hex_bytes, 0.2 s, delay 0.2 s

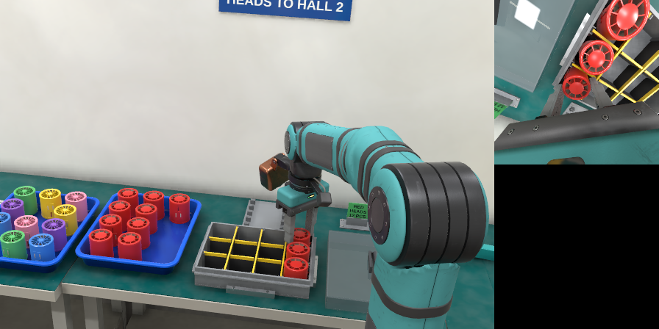R 147 745 1155, 0 100 0, -80 0 -60, 49. Camera 806, 2 45 89, 100 -4 0

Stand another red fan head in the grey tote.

7EE806777800800800749
